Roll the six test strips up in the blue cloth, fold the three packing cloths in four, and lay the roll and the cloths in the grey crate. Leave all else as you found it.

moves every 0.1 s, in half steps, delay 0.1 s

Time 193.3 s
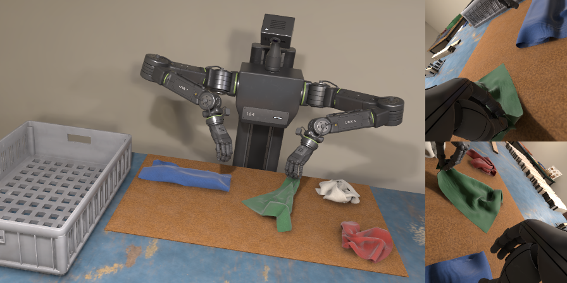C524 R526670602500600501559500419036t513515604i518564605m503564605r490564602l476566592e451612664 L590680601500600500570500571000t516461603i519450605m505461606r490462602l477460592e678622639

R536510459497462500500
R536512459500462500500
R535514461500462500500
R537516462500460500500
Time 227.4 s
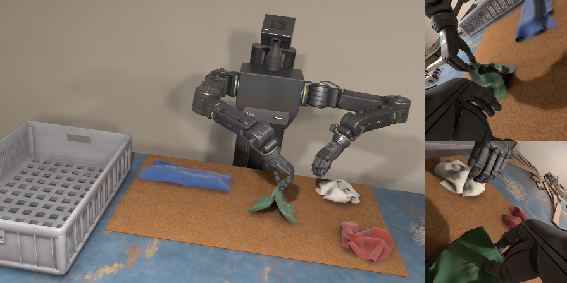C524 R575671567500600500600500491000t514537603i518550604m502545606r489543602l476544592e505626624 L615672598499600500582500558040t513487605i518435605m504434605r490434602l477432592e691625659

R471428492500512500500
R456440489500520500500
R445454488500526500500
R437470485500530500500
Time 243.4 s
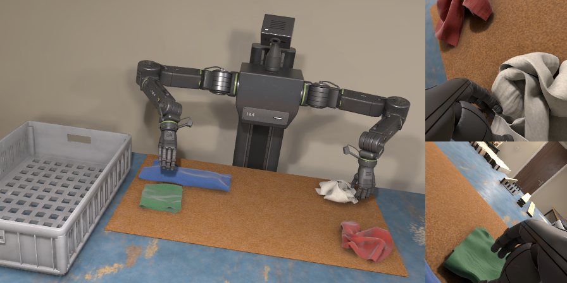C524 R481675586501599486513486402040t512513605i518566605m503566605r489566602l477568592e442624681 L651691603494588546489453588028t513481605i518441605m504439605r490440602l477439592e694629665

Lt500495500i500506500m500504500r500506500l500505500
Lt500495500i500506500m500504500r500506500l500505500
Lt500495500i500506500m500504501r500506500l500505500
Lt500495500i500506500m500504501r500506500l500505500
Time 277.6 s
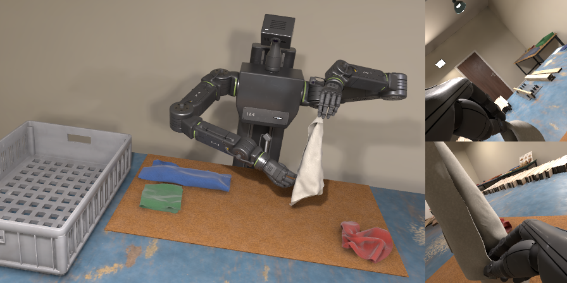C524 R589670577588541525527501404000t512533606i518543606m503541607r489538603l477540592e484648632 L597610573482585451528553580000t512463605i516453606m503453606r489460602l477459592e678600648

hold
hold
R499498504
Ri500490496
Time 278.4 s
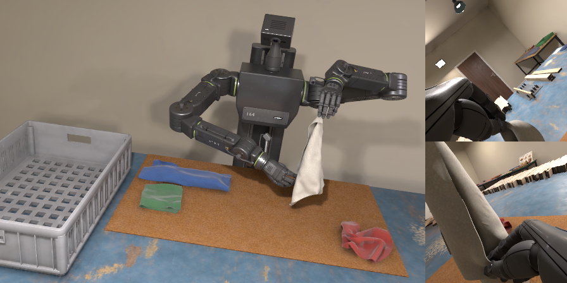C524 R589670578588541525527501404000t512534606i519542605m503540606r489538603l477540592e483647632 L597610573482585451528553580000t512463605i516453606m503453606r489460602l477459592e678600648

hold
R498500506e498494499
hold
L498498503
R499496504
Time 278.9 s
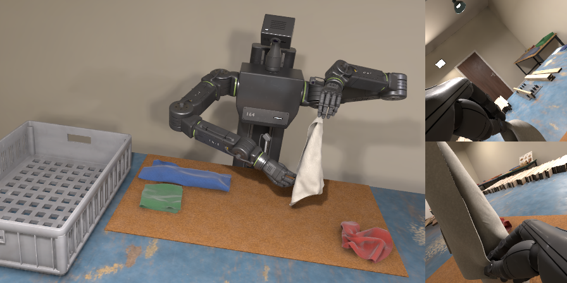C524 R589671578588541525527501404000t512534606i519541605m503540606r489538603l477540592e483646632 L597610573482585451528553580000t512463605i516453606m503453606r489460602l477459592e678600648

hold
hold
R499498504
hold
R498498506
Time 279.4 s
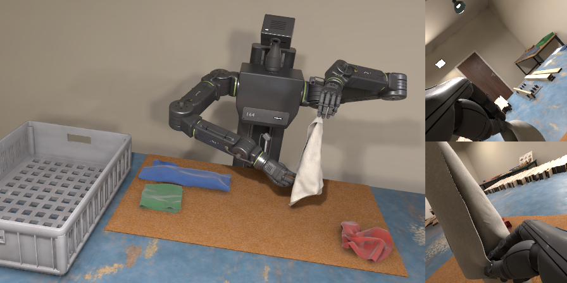C524 R589670578588541525527500404000t512534606i519541605m503540606r489538603l477540592e483646632 L597610573482585451528553580000t512463605i516453606m503453606r489460602l477459592e678600648

hold
hold
hold
hold
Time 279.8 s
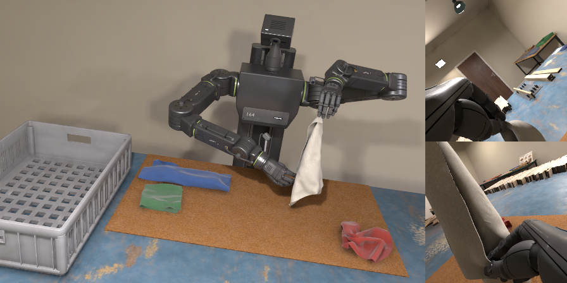C524 R589670579588541525527500404000t512534606i519541605m503540606r489538603l477540592e482646632 L597610573482585451528553580000t512463605i516453606m503453606r489460602l477459592e678600648

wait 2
R492492501498500503500 L502500501
R482486502494500508500t502522492i498489495m501493496 L508502499
R465476497491500513500t503526489i497487494m501492496 L515502496503500500500
R453466496487502518500t503526489i496487494 L520504492506500499500
R445458495487502522500t503526489i495489495 L524506490507500497500
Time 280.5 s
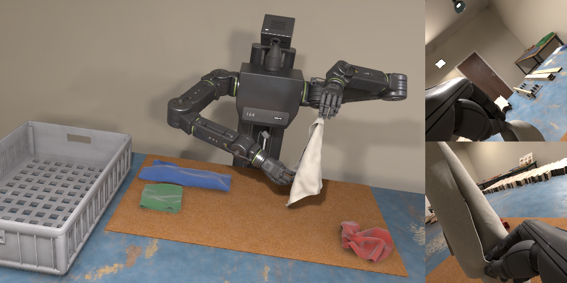C524 R586669578586545523527499404000t512535606i521540605m502540606r489538603l477540592e481643633 L598610573482585451528552580000t512463605i516453606m503453606r489460602l477459592e678601648

R441452493483502527500i496488494 L527508490508500496500
R441450493482502529500i498486494 L527510490508502496500
R444448492479502529500 L525510489510502497500
R449446493479502529500 L524512487510502497500
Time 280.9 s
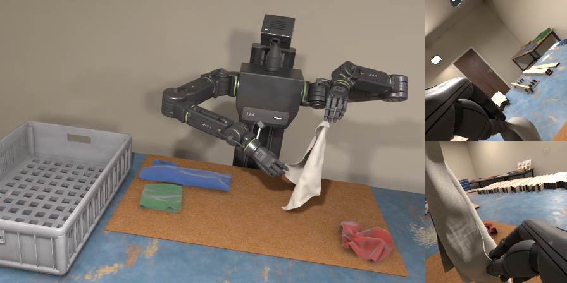C524 R576662576579559518526494404000t511537605i518542606m502540606r489538603l477540592e475634635 L603612571484588455529548583000t512463605i516453606m503453606r489460602l477459592e680602649

R451446493479504529500e482440514 L521514488508502496500
R459446493480504528500 L518516488508502496500
R460446494480504528500 L517518490508502496500
R465446495481504531500 L517516490507502497500
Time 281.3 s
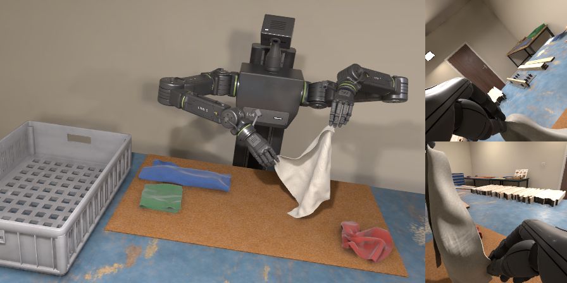C524 R567653574568573508526487404000t510537605i517543606m502540606r489538603l477540592e471624638 L606614568485590460532543585000t512463605i516453606m503453606r489460602l477459592e680604649

R467446494481506531500 L514516490507504497500
R471444492481506531500 L513516489507504497500
R477444491482506529500 L511516491507504497500
R481444492482508529500 L507516493507504497500
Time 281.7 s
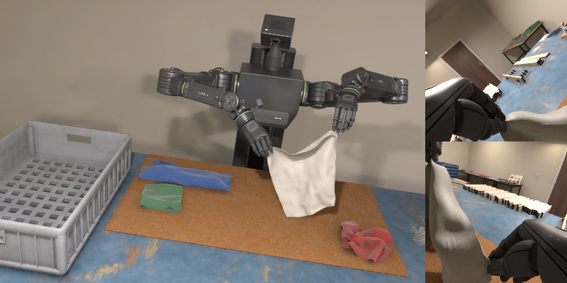C524 R561645573554584497526480405000t510538605i517543606m502540606r489538603l477540592e470616640 L609617566485592464534539586000t512463605i516453606m503453606r489460602l477459592e680605649

R484444491482508529500 L507516493507504497500
R487444494482508529500 L506516495
R490444493482508529500e523448502 L503514495504504498500e496498495
R492450494483508527500 L503514495504502498500
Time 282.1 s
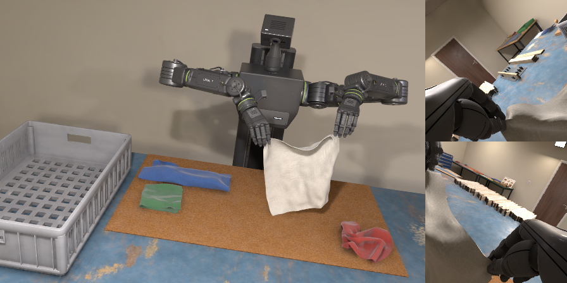C524 R558635570538591486525475407000t510538605i517543606m502540606r489538603l477540592e472608641 L611621565486594468536535586000t513462604i516452606m503454606r489460602l477459592e680606648

R493454495487508525500 L502510497504504498500
R493462495489506519500i499484493 L502510497
R495468497491504516500 L501508498501502498500
R495476497494504513500 L501506498503502500500
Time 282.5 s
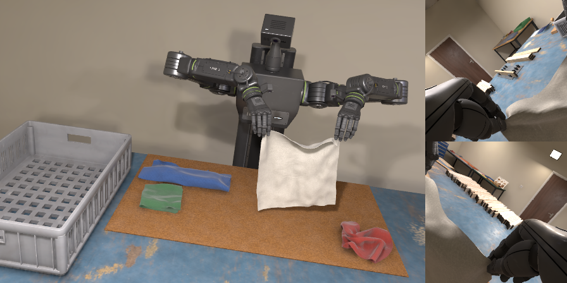C524 R556627569523594477525471408000t511538605i517543606m502540607r489538603l477540592e476600641 L611623564486595471538532586000t513462604i516452606m503454606r489460602l477459592e680606647

R496482499495504511500
L499500502
hold
hold
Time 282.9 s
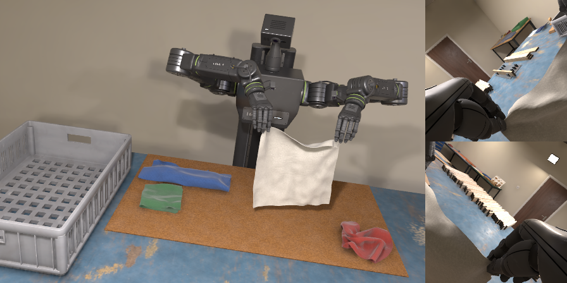C524 R555624568516595473525470408000t511538605i518543606m502540607r489538603l477540592e478598641 L612624563486595472539531587000t513462604i516452606m503454606r489460602l477459592e680606647

hold
hold
hold
hold
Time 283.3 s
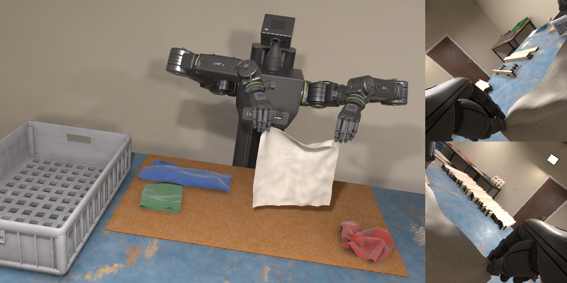C524 R555624568516595473525469408000t511538605i518543606m502540607r489538603l477540592e478598641 L612624563486595472539531587000t513462604i516452606m503454606r489460602l477459592e680606647

L498498503
hold
hold
hold
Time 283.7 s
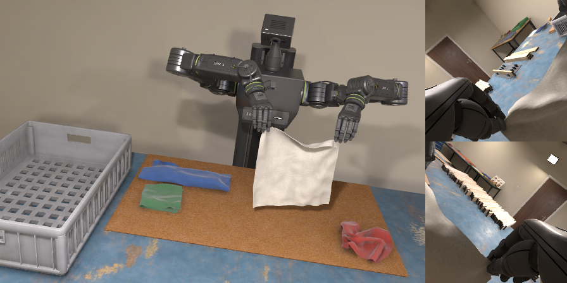C524 R555624568516595473525469408000t511538605i518543606m502540607r489538603l477540592e478598641 L612624563486595472539531587000t513462604i516452606m503454606r489460602l477459592e680606647

hold
R497498493497500500500 L500502493498500499500
R496498482496500502500 L498506482497502500500
R493500465492498504500 L498512464494502501500
R489502453491498506500 L499516453493504503500
R488506448490500507500 L498524447493504503500
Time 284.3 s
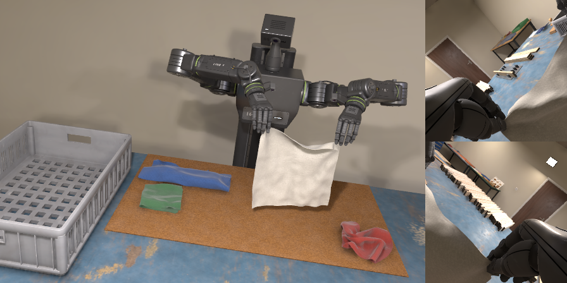C524 R555624564515594470526467409000t511538605i518543606m502540607r489538603l477540592e479598640 L612625559486594470540533586000t513462604i516452606m503454606r489460602l477459592e679607646

R488512455493500507500 L499530453495504504500
R493522483495500507500e507506493 L501538481497502500500
R495534514501500506500e497504500 L504542512501502498500
R499540539505500503500 L504544540505500496500e516508516
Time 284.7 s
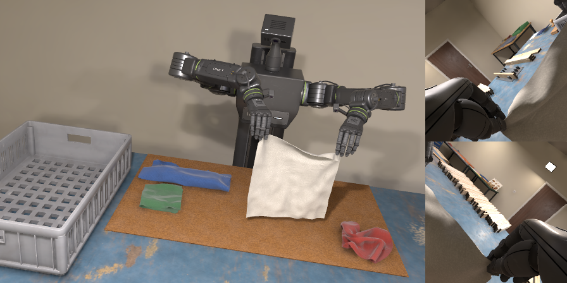C524 R553627557511594467528465410000t511538605i518543606m502540607r489538603l477540592e481600638 L612631552484594469541535584000t513462604i516452606m503455606r489460602l477459592e677609642

R500542552508500503500 L503542551508500496500
R503540554509500504500 L501540554510500497500
R503540554509500504500 L501540554511500495500
R502540556509500504500 L502540556509500494500
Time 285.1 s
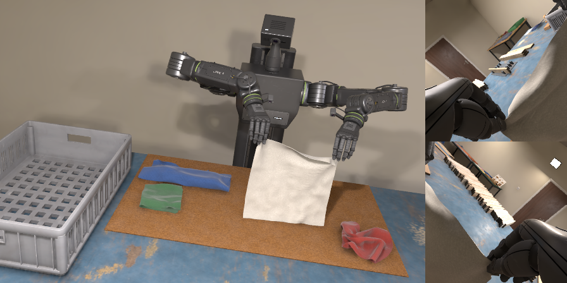C524 R553634565509595471529470409000t511539605i518543606m502540607r489538603l477540592e478601639 L612639560486595473542531585000t513462604i516452606m503455606r489460602l477459592e680611645

R504538557510500503500 L501538557508500496500
R503538558510500503500 L503538558508500496500
R503538558510500503500e491500506 L503538558510500497500
R503538558508500503500 L501538557511502495500
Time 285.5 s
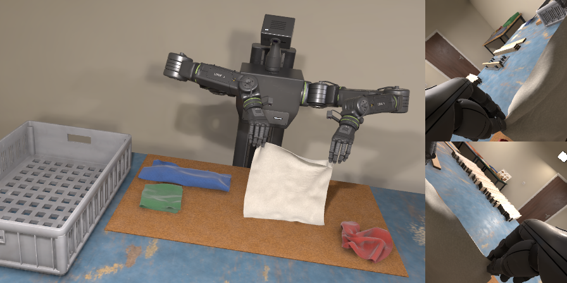C524 R554641575507597476529475408000t511539605i518543606m502540607r489538603l477540592e476602640 L613646570489597477543525587000t513462604i516452606m503455606r489460602l477459592e684614650

R504538557508500503500 L501536557510500497500
R504538557510500503500 L502536556508500496500
R503538554510500503500 L502538556508500496500
R503540554512500504500 L503540554509500494500
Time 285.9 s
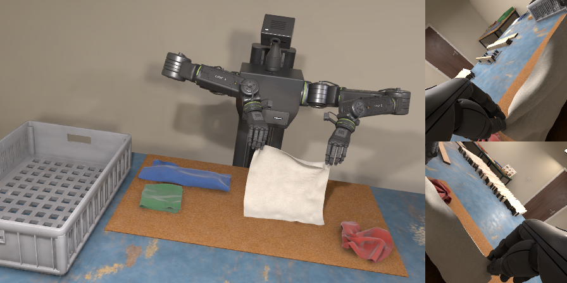C524 R555648584506598481529480406000t511539605i518543606m502540607r489538603l477540592e474603641 L614652579491598482543520588000t512462604i517452606m503455606r489460602l477459592e687616654

R502542553512500504500 L502542553512500494500
R502544553512500504500 L502544553512500494500e506508512
R503544551512500504500 L500544552512502494500e508506513
R503546551512500504500 L501544550512500494500
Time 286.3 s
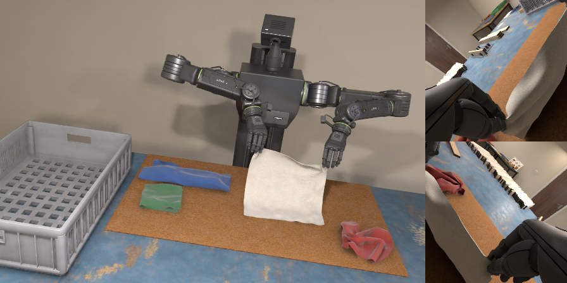C524 R555656593504599488530487405000t511539605i518543606m502540607r489538603l477540592e474604641 L615660589494599488544513589000t512462604i517452606m503455606r489460602l477459592e690619657

R504546550512500504500e507506493 L501544550512500494500
R504542547512500504500 L501544547511500495500
R503538544511500505500 L500540544511500495500
R502534538509500504500 L502534538510500497500
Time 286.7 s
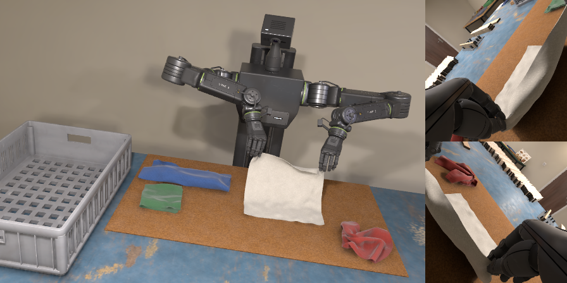C524 R556663601502600495530494405000t511539605i518543606m502540607r489538603l477540592e475606640 L615668597497600495544506589000t512462604i517452606m503455606r489460602l477459592e691621659

R501530533508500503500 L501528533510500497500
R500522524506500502500 L500522524
R499516519 L499514519504500498500
R499508512 L499508512
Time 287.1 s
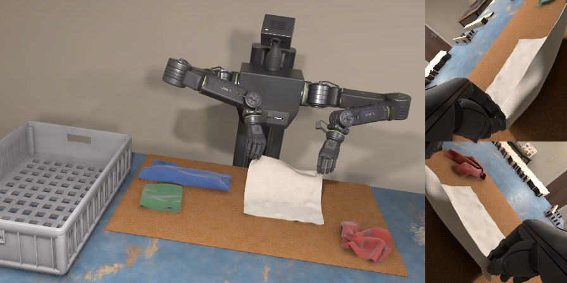C524 R557668607500600499530499405000t511539605i518543606m502540607r489538603l477540592e476607639 L615673602499600499544501590000t512461604i517452606m503455606r489460602l477459592e692623661

hold
hold
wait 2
R497502493503500500500 L497500493501500498500
R496506482504500501500 L496502485504500498500
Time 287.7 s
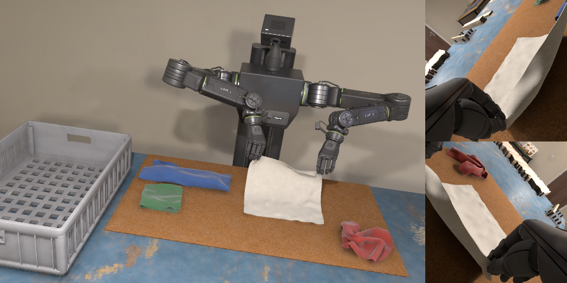C524 R557669608500600500530500405000t511539605i518543606m502540607r489538603l477540592e476608638 L616674603499600500544500590000t512461604i517452606m503455606r489460602l477459592e692623661

R496510468506500502500 L495506472505500496500
R496514458506500502500 L495506465507500497500
R496514450508500503500 L494508459507500497500
R494516449508500503500e513508489 L494508459507500497500e474482460
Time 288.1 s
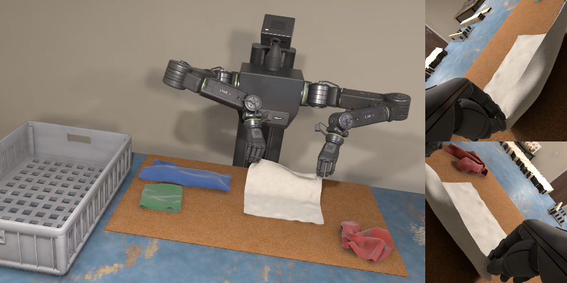C524 R556671603499600503530503405000t511539605i518543606m502540607r489538603l477540592e476609637 L615675599501600503544497590000t512461604i517452606m503455606r489460602l477459592e690622657

R494516449508500503500e516508487 L494510457506500495500
R494516449506502502500e516508487 L494510457506498495500
R494518449506502502500 L494510457506498495500
R493518451506504502500 L494514457507496497500
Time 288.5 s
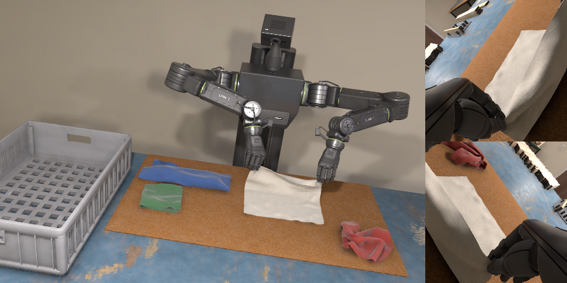C524 R555674594497600508529508405000t511539605i518543606m502540607r489538603l477540592e479610635 L614677591503600507544492589000t512461604i517452606m503455606r489460602l477459592e686619650

R493518451506504502500 L494514457505496496500
R493518451506506502500 L494516457505494496500
R493520451506506502500 L494516457505494496500
R493520451506506502500 L495516455507494497500
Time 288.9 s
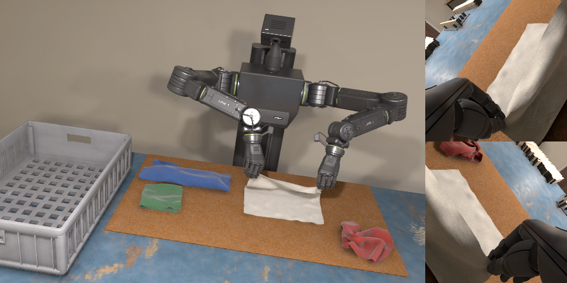C524 R554677585496599512527513405000t511539605i518543606m502540607r489538603l477540592e482613633 L614679584505599512542487590000t512461604i517452606m503455605r489460602l477459592e681618644

R495522452506506502500 L495518455507494497500
R495524452506506502500 L494518457505494496500
R495526455506506502500e532520483 L494520459505494496500
R494528457506506502500e534520483 L494522459507494497500
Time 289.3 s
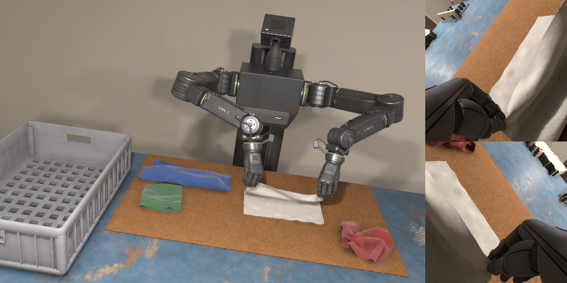C524 R554681576495598517524518404000t511539605i518543606m502540607r489538603l477540592e486617630 L613683576506598516538482591000t512461604i517452606m503455605r489460602l477459592e676619638

R494528457507506500500e533522484 L495524462507494497500
R494528459507506500500 L495524462507494497500
R495526462506504502500 L496522468505496496500
R496522470506504502500 L495518472505496496500
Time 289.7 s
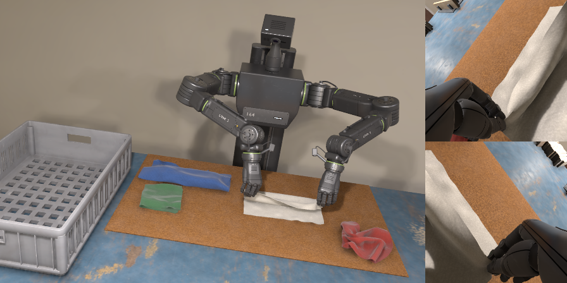C524 R553686569496597522520522405000t511539605i518543606m502540607r489538603l477540592e492620627 L612687569507597521535478591000t512461604i517452606m503455605r489460602l477459592e670620632

R496516478 L497514480504498498500
R499512484504502501500 L498510486503498500500
R497506490502502501500 L497506493
hold
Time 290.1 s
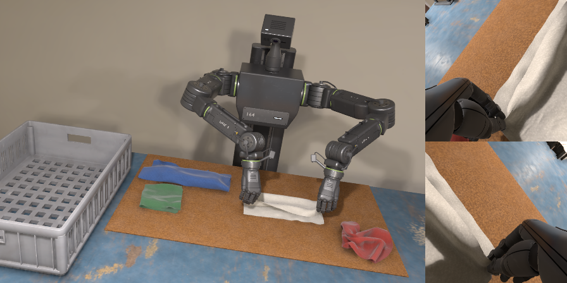C524 R552690564495597525518526405000t511539605i518543606m502540607r489538603l477540592e496624626 L612690564508597524533474591000t512461604i517451606m503455605r489460602l477459592e666622629

R499500502
hold
hold
R497502500491502499500 L500502500493498500500
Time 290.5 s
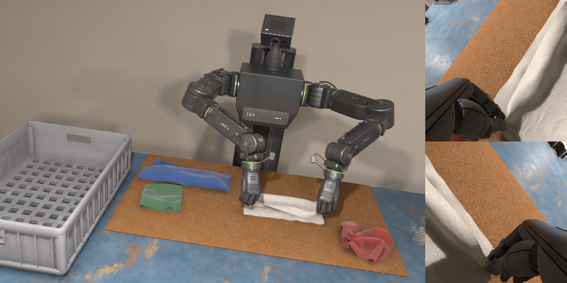C524 R552690563495596526517526405000t511539605i518543606m502540607r489538603l477540592e496624625 L611690564508597524533474591000t512461604i517451606m503455605r489460602l477459592e665622628

R497504500484502498500 L500504500486496502500
R496508499478504497500 L502508501479496505500e515500510
R496508499476504495500 L502508501477494508500
R496510499475506494500 L502510501474494509500
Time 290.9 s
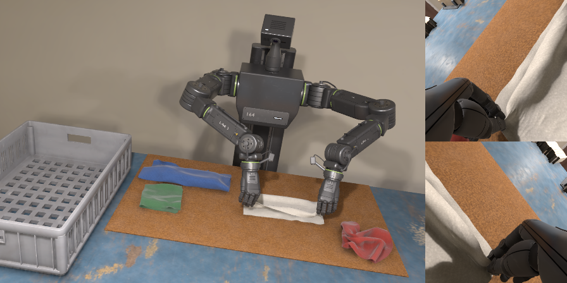C524 R552691563496598517516517403000t511539605i518543606m502540607r489538603l477540592e495624626 L612691563506598517531482593000t512461604i517452606m503455605r489460602l477459592e667622630

R496510499475506494500 L500510500476494510500
R497510500478504497500 L499510502478496507500
R497508500482504497500e493500503 L499506502484498506500
hold
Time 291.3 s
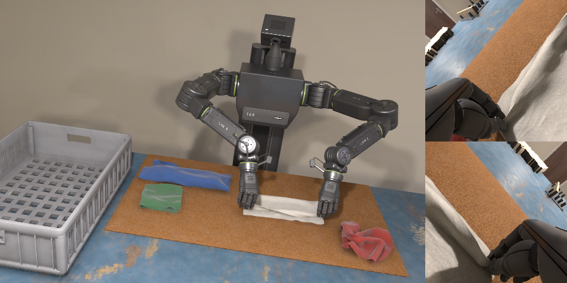C524 R552693562499600503514503401000t511539605i518543606m502540606r489538603l477540592e491624627 L612693563501600503529497596000t512461604i517452606m503455605r489460602l477459592e671624632

hold
hold
hold
R500500500t504518493i498488495m502495497r500503500l499502501 L498500499t502484493i500511496m501504498r500498501l499498501
R500498497t502501498i500503500m501507499r499512501l497510502 L498498496t501501499i501500499m500494500r499489502l498492501
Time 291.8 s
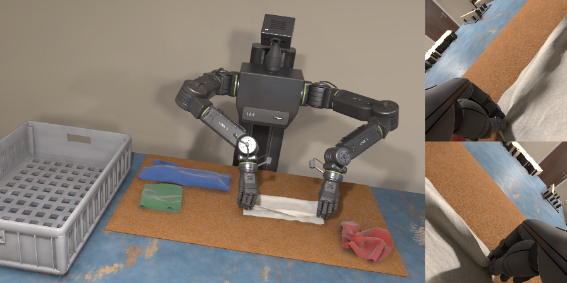C524 R551694561500600500513500401000t511539605i518543606m502540606r489538603l477540592e491624627 L612694563500600500529500596000t512461604i517452606m503455605r489460602l477459592e672625633

R501498496t502482500i501516501m501521499r498522501l499523501 L496498495t500519501i501487500m500483500r499480501l498481501
R499498494t503478501i501521500m500523500r499525501l500525499 L496498495t500526501i501483500m500480500r500479500l500478500
R499498494t502473500i500520498m502519499r501514499l502516498 L496496495t500524500i500485499r501486499
R501496496t500486499i500511498m501509499r502508498 L498496496t500512499i500493499r501492499l501491499
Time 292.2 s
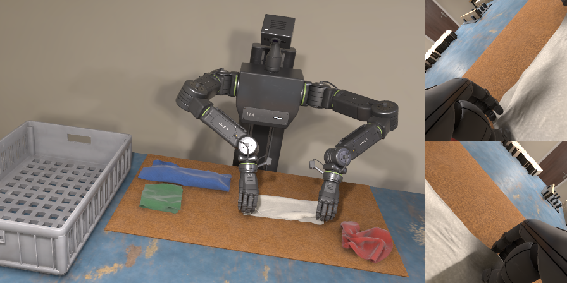C524 R552694560500600500513500401025t513523605i518560606m502560606r488561604l475563593e491624627 L611694561500600501529500596029t513480605i518438606m503438606r489439603l475439593e671625632

R501496496i500503499l501503499 L498496496i500498500l501496499
R501498496t500499500l501502500 L498498496t500501500
R499498494r500501500 L496498495
R499498494 L496496495
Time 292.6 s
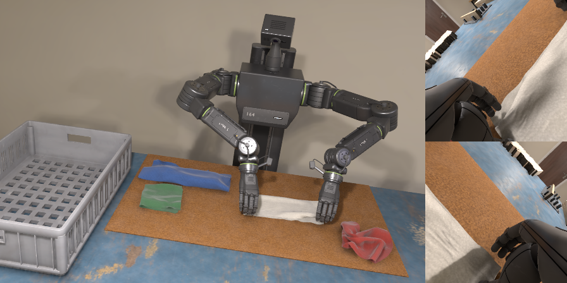C524 R552693559500600500513500401040t513513604i518566605m503566605r490566602l477568592e492624627 L611693560500600500529500596040t513487604i518434605m503434605r489434602l476433592e670625632

R499496494 L496496495
R501496496 L498496496
R501498496 L498498496
R501498496 L496498495
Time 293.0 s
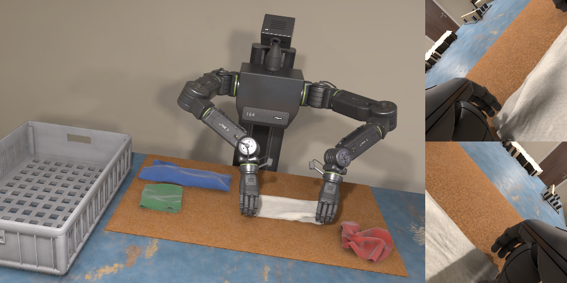C524 R552693558500600500513500401040t513513605i518566605m503566605r490566602l477568592e493624627 L611693559500600501529500596040t513487604i518434606m503434605r489434602l477433592e669625631

R499498494 L496498495
L496496495
R500498497
R500496500
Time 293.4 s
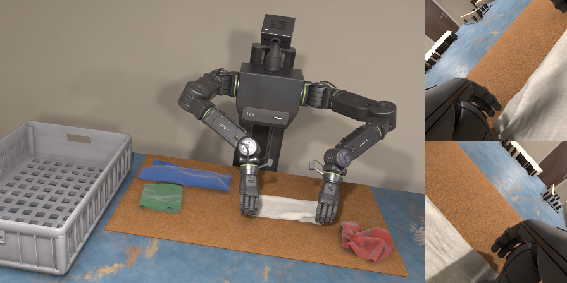C524 R552693557500600500513500401040t513513605i518566605m503566605r490566602l477568592e493625626 L610693558500600501529500596040t513487604i518434606m503434605r489434602l477433592e669625631

hold
hold
hold
R499488504500494500500t500497500i500503500m500503500r500503500l500503500 L499492502
R503476507500488500500t500494500i500506500m500506500r500506500l500504500 L500486503
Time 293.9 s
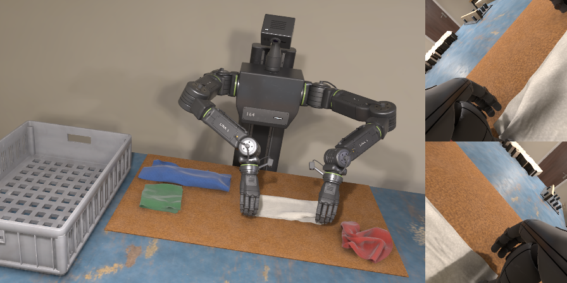C524 R552693556500600500513500401040t513513605i518566605m503566605r490566602l477568592e494625626 L610693558500600500529500596040t513487604i518434606m503434605r489434602l477433592e668625630

R509460509500478500500t500495500 L500474503
R515452513500472500500l500503500 L502466504
R521456515500466500500 L504456505
R526468518500462500500 L507452505e507474510
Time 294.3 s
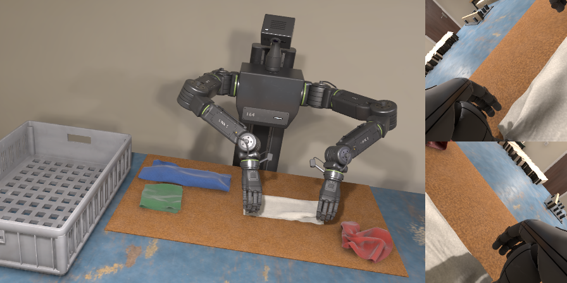C524 R554687557499600500523500403051t513508605i518571605m503572605r489572602l477572592e492622627 L611690558500600500529500596040t513487604i518434606m503434605r489434602l477433592e669623631

R531482519498460499500 L513450506
R532492520498458499500e504502498 L521454508497500500500
R532496520501458498500 L532462510
R533496519500458500500 L541468512
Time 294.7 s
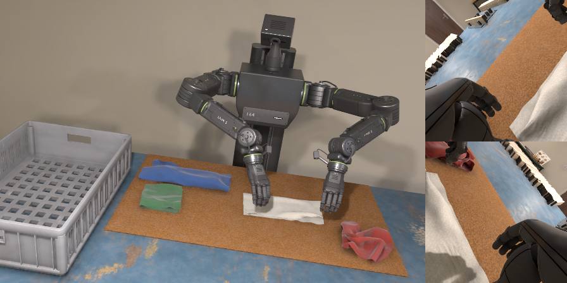C524 R559684560499600500545500411051t513507605i518571605m503572605r489572602l477573592e491621627 L613682559500600500529500596040t513487604i518434606m503434605r489434602l477433592e671619633

R535496520501460498500 L546476515497500500500
R535498520500460500500 L548478515
R534498521500460500500 L548480515496500502500
R534498521500458500500 L548480515
